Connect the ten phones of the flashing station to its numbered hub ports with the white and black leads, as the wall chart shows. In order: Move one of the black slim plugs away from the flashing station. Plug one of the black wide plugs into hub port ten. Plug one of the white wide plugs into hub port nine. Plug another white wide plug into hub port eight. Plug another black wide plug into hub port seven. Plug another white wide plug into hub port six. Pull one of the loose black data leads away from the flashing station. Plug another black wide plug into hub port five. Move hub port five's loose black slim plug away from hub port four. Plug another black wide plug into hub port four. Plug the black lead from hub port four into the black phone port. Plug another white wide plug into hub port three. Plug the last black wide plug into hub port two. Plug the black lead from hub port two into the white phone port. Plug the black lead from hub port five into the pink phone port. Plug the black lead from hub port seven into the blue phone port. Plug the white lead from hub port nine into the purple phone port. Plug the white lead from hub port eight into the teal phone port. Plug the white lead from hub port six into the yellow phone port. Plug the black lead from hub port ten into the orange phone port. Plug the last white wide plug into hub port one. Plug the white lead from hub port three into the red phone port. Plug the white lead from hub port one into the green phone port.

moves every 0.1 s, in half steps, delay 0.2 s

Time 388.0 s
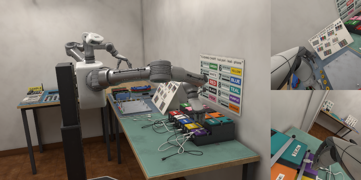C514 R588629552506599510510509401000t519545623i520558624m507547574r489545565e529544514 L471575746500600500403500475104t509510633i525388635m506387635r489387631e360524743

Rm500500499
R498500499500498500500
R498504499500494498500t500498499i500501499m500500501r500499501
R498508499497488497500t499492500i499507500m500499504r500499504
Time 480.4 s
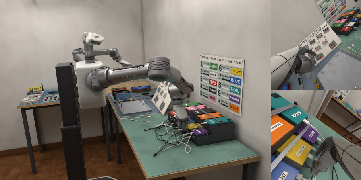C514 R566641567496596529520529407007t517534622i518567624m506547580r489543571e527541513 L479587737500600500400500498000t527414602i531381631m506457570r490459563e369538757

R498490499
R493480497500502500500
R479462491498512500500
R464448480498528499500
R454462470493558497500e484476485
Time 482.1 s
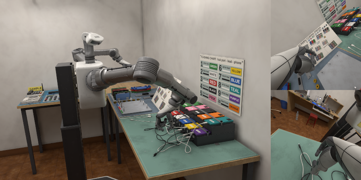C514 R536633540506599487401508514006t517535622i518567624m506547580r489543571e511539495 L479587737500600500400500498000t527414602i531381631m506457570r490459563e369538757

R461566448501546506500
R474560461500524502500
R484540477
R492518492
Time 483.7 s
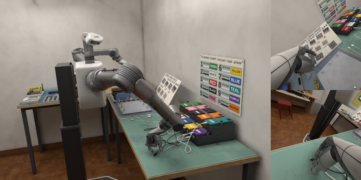C514 R520653519502598481422514561006t517535622i518567624m506547580r489543571e492543480 L478587737500600500400500498000t527414602i531381631m506457570r490459563e370538757

R505498495
R504498493
R504498493e507496504
R505498495
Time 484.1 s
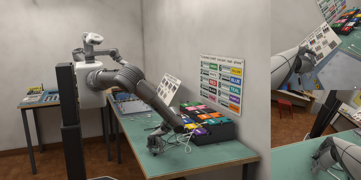C514 R522655518502598480422514561006t517535622i518567624m506547580r489543571e493544481 L479587737500600500400500498000t527414602i531381631m506457570r490459563e370538757

R507498496
R507500494
R507498494
R505498495
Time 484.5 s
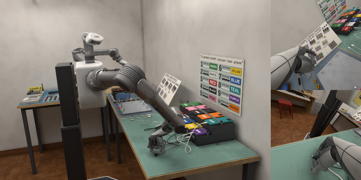C514 R523655517502598480422514561006t517535622i518567624m506547580r489543571e494544481 L479587737500600500400500498000t527414602i531381631m506457570r490459563e370538757

R505498495
R505500495
hold
R500498498
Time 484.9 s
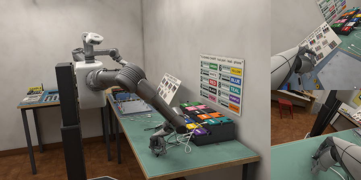C514 R525655515502598480422514561006t517535622i518567624m506547580r489543571e494544481 L479587737500600500400500498000t527414602i531381631m506457570r490459563e370538757

R500488502
R502480508502502500500
R508478525506506507500
R512478540509510512500
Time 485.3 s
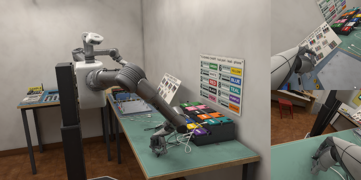C514 R526653515502598480422514561006t517535622i518567624m506547580r489543571e494544481 L479587737500600500400500498000t527414602i531381631m506457570r490459563e370538757

R514482542509510512500
R510486533508506508500
R502492518505504505500
hold
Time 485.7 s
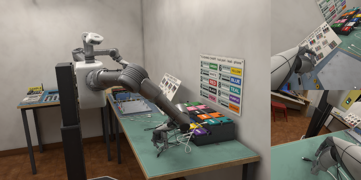C514 R528649523494599486425505566006t517535622i518567624m506547580r489543571e497544483 L479587737500600500400500498000t527414602i531381631m506457570r490459563e370538757

hold
hold
hold
R493504489500492498500
R487510478497482495500
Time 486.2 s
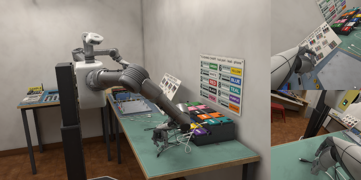C514 R528649525492599488426502567006t517535622i518567624m506547580r489543571e498545483 L479587737500600500400500498000t527414602i531381631m506457570r490459563e370538757

R480518466494472491500
R477522462494468491500
R479522474495476495500
R487520489497488497500
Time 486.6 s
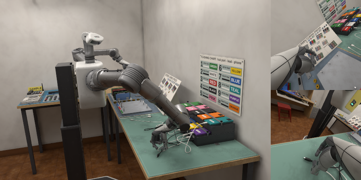C514 R526650521496599486421505560006t517535622i518567624m506547580r489543571e497545483 L479587737500600500400500498000t527414602i531381631m506457570r490459563e370538757

R491514498
R491504504
R491498504
R491498504
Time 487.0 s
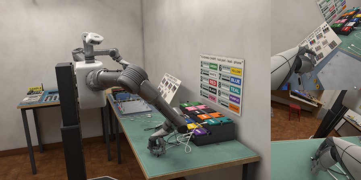C514 R523656517502599483413510548006t517535622i518567624m506547580r489543571e497546482 L479587737500600500400500498000t527414602i531381631m506457570r490459563e370538757

R491498504
R491498504
R493498504
R493500504
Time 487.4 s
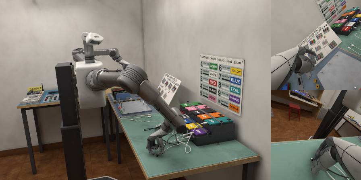C514 R521656518502599483413510548006t517535622i518567624m506547580r489543571e496545482 L479587737500600500400500498000t527414602i531381631m506457570r490459563e370538757

R491500504
R491500504
R490500502
R492500502
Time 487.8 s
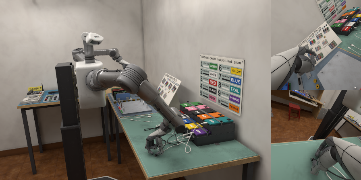C514 R520656518502599483413510548006t517535622i518567624m506547580r489543571e496545482 L479587737500600500400500498000t527414602i531381631m506457570r490459563e370538757

hold
R499498502
R501490504
R506480507
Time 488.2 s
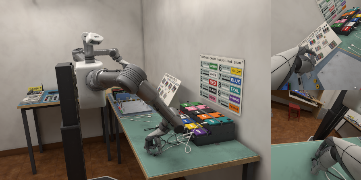C514 R519656519502599483413510548006t517535622i518567624m506547580r489543571e495545482 L479587737500600500400500498000t527414602i531381631m506457570r490459563e370538757

R521472518503504505500
R533472527504510509500e529500518
R535476527504510509500
R530482522506508507500
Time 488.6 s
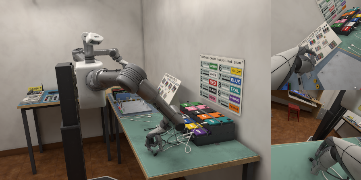C514 R521652521501599484413508549006t517535622i518567624m506547580r489543571e496545482 L479587737500600500400500498000t527414602i531381631m506457570r490459563e370538757

R515490511
R503496503
hold
hold
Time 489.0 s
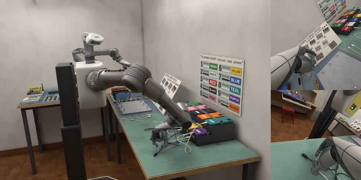C514 R527649526495599487416502554006t517535622i518567624m506547580r489543571e501545485 L479587737500600500400500498000t527414602i531381631m506457570r490459563e370538757

hold
hold
R489508490500508500500
R482518484500518500500
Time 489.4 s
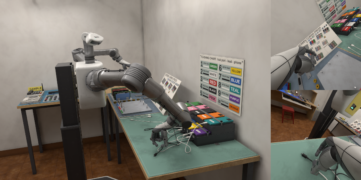C514 R527649526495599487416502554006t517535622i518567624m506547580r489543571e501545485 L479587737500600500400500498000t527414602i531381631m506457570r490459563e370538757

R481532482500520500500
R484540483500518500500
R489532490
R495518497
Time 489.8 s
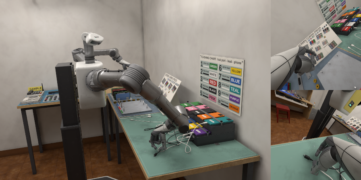C514 R525653523493599488422502562006t517535622i518567624m506547580r489543571e498546483 L479587737500600500400500498000t527414602i531381631m506457570r490459563e370538757

R498506500
hold
hold
R500502498
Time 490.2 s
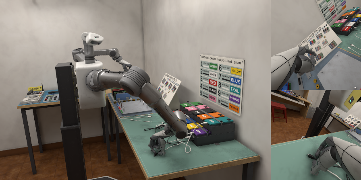C514 R523658522492599488425502566006t517535622i519566623m506547580r489543571e499548483 L479587737500600500400500498000t527414602i531381631m506457570r490459563e370538757

hold
Ri500501501e495510495
Ri499501502e487522489
Re485528487
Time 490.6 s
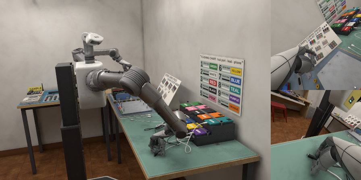C514 R523658522492599488425502566006t517535622i518567623m506547580r489543571e499548483 L479587737500600500400500498000t527414602i531381631m506457570r490459563e370538757

Re480530484
Re483532488
Re483530488
Ri499502502e480532486
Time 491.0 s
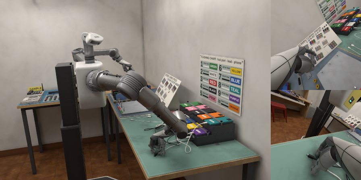C514 R523657522492599488425502566005t517535622i518566623m506547580r489543571e495553480 L479587737500600500400500498000t527414602i531381631m506457570r490459563e370538757

Re486534491
Re483536490
Re481538490 Le500502502
Re482542492
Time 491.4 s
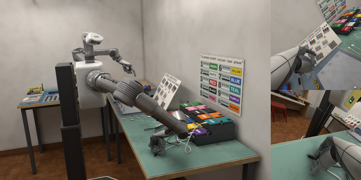C514 R523657522492599488425502566006t517535622i518566624m506547580r489543571e491559478 L479587737500600500400500498000t527414602i531381631m506457570r490459563e370538757

Ri499503501e477544491
Re478550493
Re478552495
Re479554497
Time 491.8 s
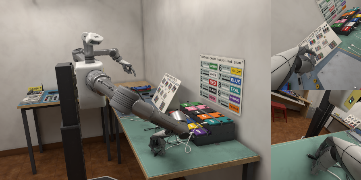C514 R523657522492599489425502566006t517535622i518566624m506547580r489543571e487567476 L479587737500600500400500498000t527414602i531381631m506457570r490459563e370539757

Re477562499
Ri499503502e474570502
R498502500e475572506
Rt500501500i499500501e478572511
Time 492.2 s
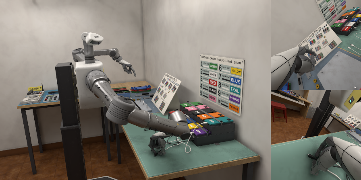C514 R523657522492599489425502566006t517535622i518567623m506547580r489543571e482579475 L479587737500600500400500498000t527414602i531381631m506457570r490459563e370539757

Rt501505500i501496501
Re495522505
R500504498t501505500i501496500
Rt501505500i500495500
